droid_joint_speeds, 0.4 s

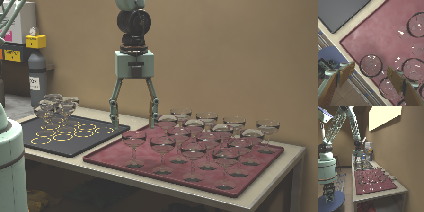R joints 31 31 137 2 13 -69, 474 -265 934, 0 1 -100, 59 -81 0, 105. Torso joints 160. Base. Camera -1003 -1030 1459, 88 40 -27, 42 -91 1

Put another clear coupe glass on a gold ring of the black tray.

[0.00, 0.09, 0.01, -0.01, -0.11, 0.01, 0.40, 0.000, 0.000, 0.000, 0.000]
